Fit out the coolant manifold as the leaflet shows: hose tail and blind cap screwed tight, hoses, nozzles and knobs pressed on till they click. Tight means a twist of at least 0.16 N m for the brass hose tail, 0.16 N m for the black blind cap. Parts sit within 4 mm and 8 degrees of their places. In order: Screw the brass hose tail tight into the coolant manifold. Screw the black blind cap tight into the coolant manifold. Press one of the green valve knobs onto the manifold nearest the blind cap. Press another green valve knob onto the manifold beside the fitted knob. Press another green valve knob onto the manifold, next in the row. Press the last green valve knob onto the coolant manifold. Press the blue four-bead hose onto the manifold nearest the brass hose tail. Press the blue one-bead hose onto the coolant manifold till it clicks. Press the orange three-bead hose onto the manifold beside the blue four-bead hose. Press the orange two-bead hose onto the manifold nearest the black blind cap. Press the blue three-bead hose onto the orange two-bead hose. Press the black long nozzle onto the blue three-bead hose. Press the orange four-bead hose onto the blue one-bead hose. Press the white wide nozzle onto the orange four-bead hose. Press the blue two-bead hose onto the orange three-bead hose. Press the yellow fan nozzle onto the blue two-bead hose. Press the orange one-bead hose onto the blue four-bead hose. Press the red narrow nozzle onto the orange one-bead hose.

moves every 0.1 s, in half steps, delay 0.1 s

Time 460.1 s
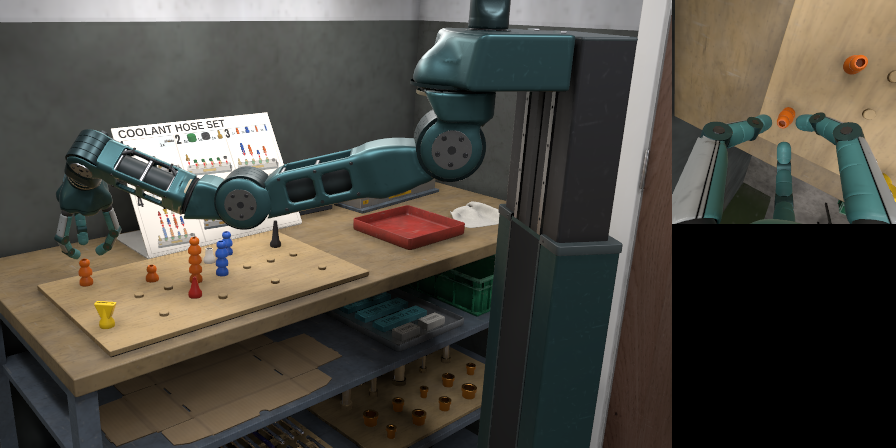C518 R382617561486596524548527417034t500475652i522513652m478513652e462582528

R484536508502500502500
R488540506
R494532502
R498518500
hold
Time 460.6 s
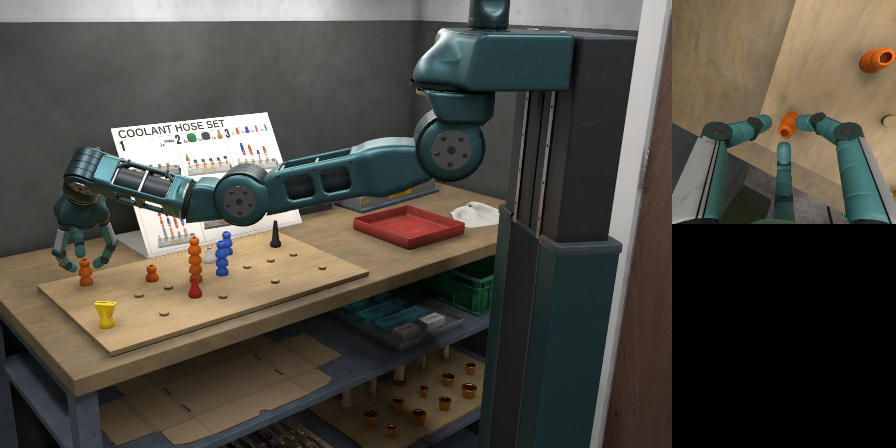C518 R380625562486596525548528417034t500475652i522513652m478513652e462581528

hold
hold
Rt500505500i496498500m504498500
hold
Rt500505500m504498500
Rt500505500i496498500m504498500
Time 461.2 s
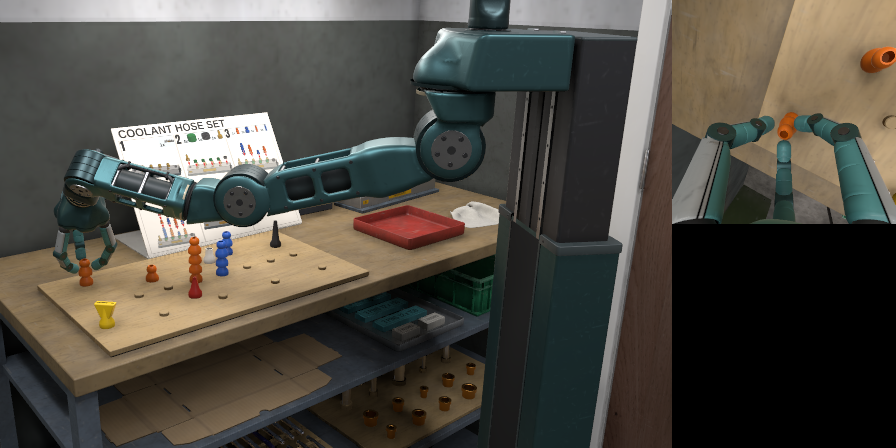C518 R380625562486596525548528417027t500479653i519511652m481511652e462581528

Rt500505500i496498500m504498500
Rt500505500i496498500m504498500
Rt500505500i496498500m504497500
Rt500503500i498499500m504497500
Rt500505498i493496497m507496497
